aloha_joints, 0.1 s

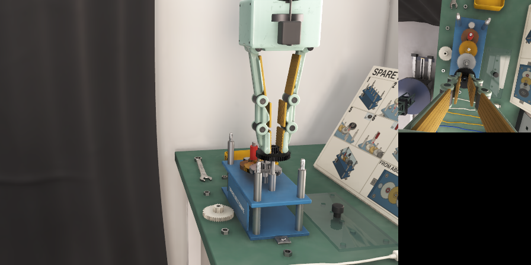R joints 50 41 99 0 39 -49, 547 -608 170, 1 0 -100, -1 -100 0, 18. Torso joints 202. Base. Camera -143 -348 370, 95 -17 -25, -18 -98 0
[0.867, 0.716, 1.731, 0.004, 0.689, -0.858, 0.10, 0.202, 0.000, 0.000, 0.000]

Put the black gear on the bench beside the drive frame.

[0.870, 0.671, 1.748, 0.004, 0.722, -0.861, 0.00, 0.202, 0.000, 0.000, 0.000]
